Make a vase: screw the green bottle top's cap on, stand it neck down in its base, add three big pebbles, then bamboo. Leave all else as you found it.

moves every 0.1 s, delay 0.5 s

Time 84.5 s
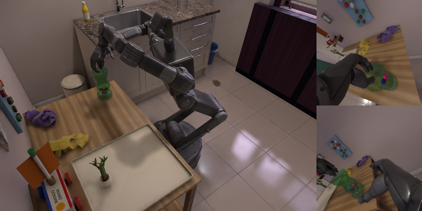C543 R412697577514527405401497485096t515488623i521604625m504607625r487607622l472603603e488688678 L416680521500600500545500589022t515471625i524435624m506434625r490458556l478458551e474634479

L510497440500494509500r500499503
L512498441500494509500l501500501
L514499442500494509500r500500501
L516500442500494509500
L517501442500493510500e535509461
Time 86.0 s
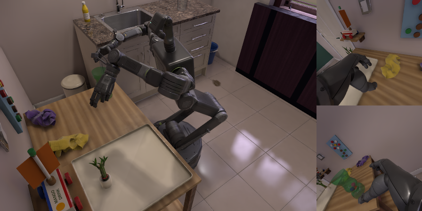C543 R412697577514527405401497485096t515488623i521604625m504607625r487607622l472603603e488688678 L432676441460592498517510598055t515488625i524418625m506419625r490460566l479461559e522642423

L530508448502495509500
L530508448503494509500
L530509449503494509500
L531510449503495510500
L531511450503495509500
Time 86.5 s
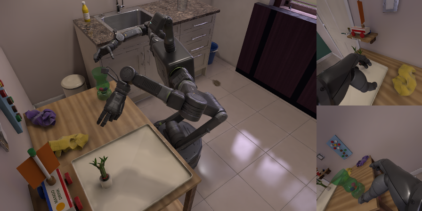C543 R412697577514527405401497485096t515488623i521604625m504607625r487607622l472603603e488688678 L444679415446584497507508599055t515488625i524418625m506419625r490460566l479461559e543662412

L531511450503496508500
L526513454502497506500
L521514459501498504500
L509513471
L498510482500499501500
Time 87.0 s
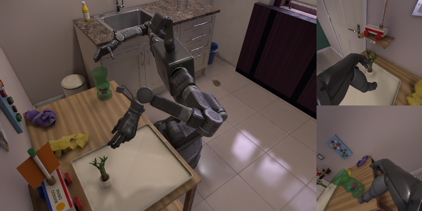C543 R412697577514527405401497485096t515488623i521604625m504607625r487607622l472603603e488688678 L459684390434575496497502600055t515488625i524418625m506419625r490460566l479461559e561683412

L494506493
hold
hold
hold
hold
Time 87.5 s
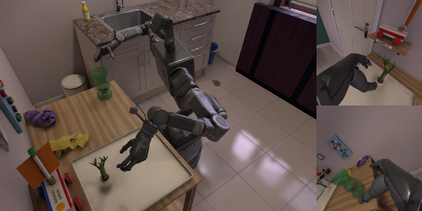C543 R412697576514527405401497485096t515488623i521604625m504607625r487607622l472603603e488688678 L466690372429571496494500600055t515488625i524418625m506419625r490460566l479461559e568691415

hold
L499499501
L498499501
hold
hold
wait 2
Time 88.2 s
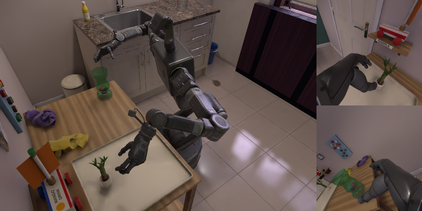C543 R412697576514527405401497485096t515488623i521604625m504607625r487607622l472603603e488688678 L466691372429571496494500600055t515488625i524418625m506419625r490460566l479461559e568691415

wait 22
L492503500t500496500i499505500m501505500
L483507499t500495500
L474511498i500505500m500505500
L470513498t500496500i500504500m500504500
L470513498t500498500i500501500m500502500
L473512498t500493499i500503500m500503499r500500498l500500498
L478509498t500499500i500500501m500501500r500499500l500501500
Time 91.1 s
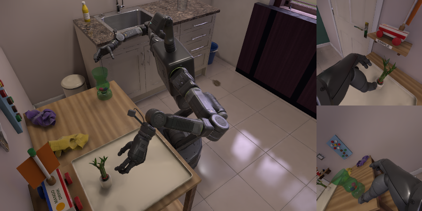C543 R412697576514527405401497485096t515488623i521604625m504607625r487607622l472603603e488688678 L464691372429571496494500600050t515486625i524421625m506421625r490460566l479461559e566689414

L482507499t500496500i500502500m500503500r500500499l500501500
L489504500t500501500i500501500m500499500r500500501l500500501
Lm500499500
hold
Lt500497500i500503500m500503500
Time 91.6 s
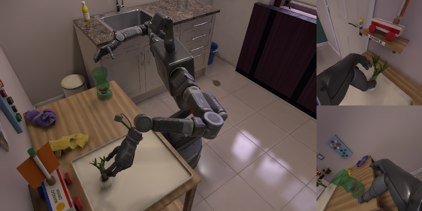C543 R412697576514527405401497485096t515488623i521604625m504607625r487607622l472603603e488688678 L450698370429571496494500600038t515479624i524426625m506427625r490460565l479461558e558681412

Lt500495500i500505500m500505500
Li500505500
Lt500496500i500505500m500505500
Lt500496500i500505500m500505500
Lt500496500i500505500m500505500
Lt500496500i500506500m500505500
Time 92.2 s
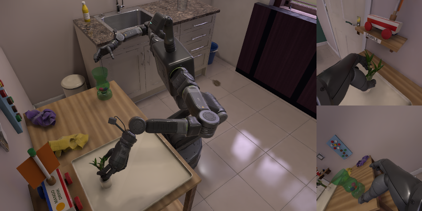C543 R412697576514527405401497485096t515488623i521604625m504607625r487607622l472603603e488688678 L446699370429571496494500600035t515478624i524428625m506428625r490460566l479461559e556680411

Lt500496500i500506500m500505500
Lt500496500i500506500m500502500
Lt500501500i500506500m500499500
Li500506500
Lt500495499i500502499m500503499
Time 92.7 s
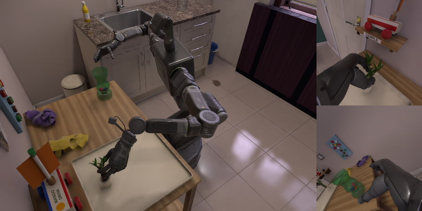C543 R412697576514527405401497485096t515488623i521604625m504607625r487607622l472603603e488688678 L446699370429571496494500600020t515472624i524437626m506436625r490460566l479461559e556680411

Lt501488497i499502498m500506498r500500497l500500498
Ll501500497
Lt500492498i499503499r500500497
Lt500496499r500500497l501499498
Lt499497499i500501500m499503499r500500497l500500498
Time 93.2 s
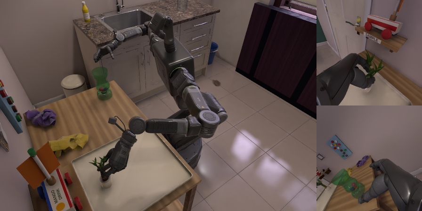C543 R412697576514527405401497485096t515488623i521604625m504607625r487607622l472603603e488688678 L446699370429571496494500600017t515472625i524444626m507437626r490460566l479461559e556680411

Lr500499498l500499498
hold
Lr500499499
hold
hold
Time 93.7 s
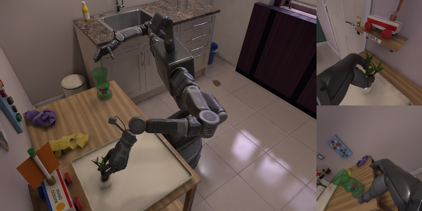C543 R412697576514527405401497485096t515488623i521604625m504607625r487607622l472603603e488688678 L446699370429571496494500600011t516468624i523445625m507439625r490460561l479460555e556680411

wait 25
L500491500
L500482500
L500473501
L501471501
L500469502
L499468505
L496467518500501500500
L494467532500502500500
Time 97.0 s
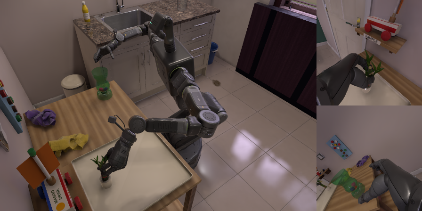C543 R412697576514527405401497485096t515488623i521604625m504607625r487607622l472603603e488688678 L446695370429571496494500600012t515468624i523445625m506439625r490459560l479460554e555679411

L491468545500505499500e492484501
L490470550500507499500e491483501
L490473552500508498500e491481502
L490475553500509498500
L489476555499509499500
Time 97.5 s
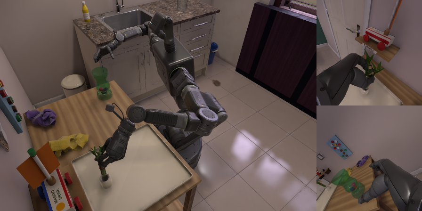C543 R412697576514527405401497485096t515488623i521604625m504607625r487607622l472603603e488688678 L446681374429571496494500600012t515468624i523445625m506439625r490459560l479460554e551674411

L489478555500510499500
L489479555500510499500
L489479554500510499500
L489480555500510499500
L489481555500510499500
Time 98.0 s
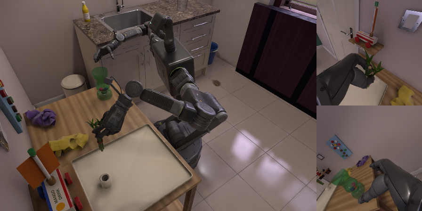C543 R412697576514527405401497485096t515488623i521604625m504607625r487607622l472603603e488689678 L441667399431572504506500600012t515468624i523445625m506439625r490459560l479460554e546666412

L489482556501510500500
L489483556501509500500
L489483555501509500500
L489483555500510500500
L489484556500510500500
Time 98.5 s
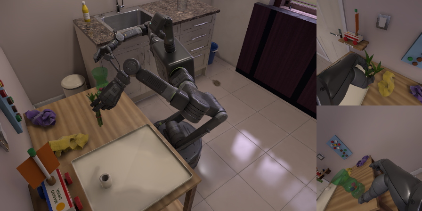C543 R412697577514527405401497485096t515488623i521604625m504607625r487607622l472603603e488688678 L436658426434573515522501597012t515468624i523445625m506439625r490459560l479460554e538655414

L490486555500510500500m500504499
L489486556501510501500e477477519
L489487556501510501500t500495499m500504498
L489488556501509501500t500496500
L490489556501509501500
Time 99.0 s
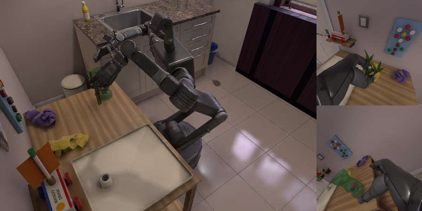C543 R412697577514527405401497485096t515488623i521604625m504607625r487607622l472603603e488688678 L430650454437573525538500593012t515468624i523445625m506439625r490459560l479460554e526644421

L489490556501510501500m500503499
L489491557501510502500t500495499e476483527
L489494557501509502500t500493498i500501500m500504499e476483530
L490497556501508502500t500494499e477485531
L490503553501506501500t500495499
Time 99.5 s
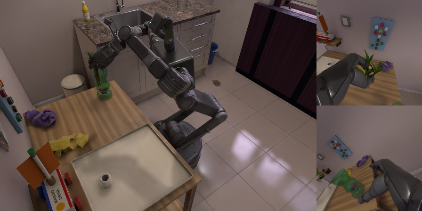C543 R412697577514527405401497485096t515488623i521604625m504607625r487607622l472603603e488688678 L425644482441573535551500586012t515469624i523445625m506439625r490459560l479460554e514634431

L491509548501505501500
L494513533
L497514518
L500509505
hold
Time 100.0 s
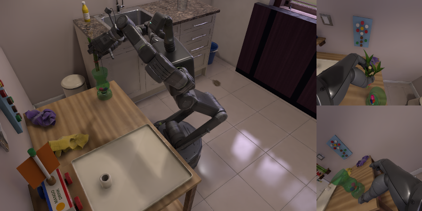C543 R412697577514527405401497485096t515488623i521604625m504607625r487607622l472603603e488688678 L419641510446571545564500577011t515468625i524445625m506439625r490459560l479460554e502627445

L502500499
hold
hold
hold
hold
